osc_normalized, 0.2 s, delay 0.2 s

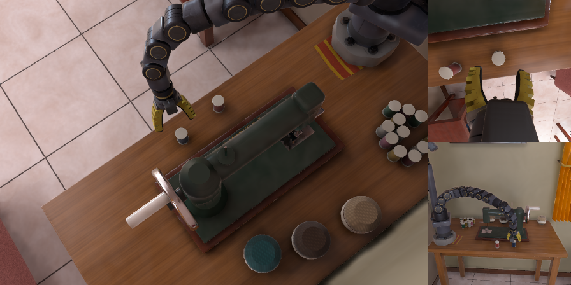R 477 -258 65, 18 26 -95, 84 -54 1, 57. Camera 693 37 941, -24 -20 -95, -56 83 -4

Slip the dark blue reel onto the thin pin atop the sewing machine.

[0.026, 0.041, -0.110, 0.000, 0.000, 0.000, -0.25]
